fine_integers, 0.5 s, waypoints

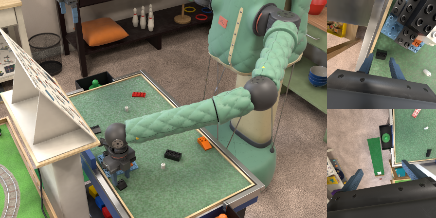R 774 -411 370, 0 0 -100, 0 100 0, 110. L 974 314 55, 0 0 -100, -100 -8 0, 45. Base. Camera 1488 1254 1198, -48 -63 -61, -80 60 1
77424,-41088,36988,1,-31395,4,11000,97427,31435,5478,-23095,21286,-6,4536,0,0,0

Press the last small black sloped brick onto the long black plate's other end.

77428,-41090,36981,3,-31404,1,11000,97657,31496,3382,-23094,21285,-2,4536,-11,1,1
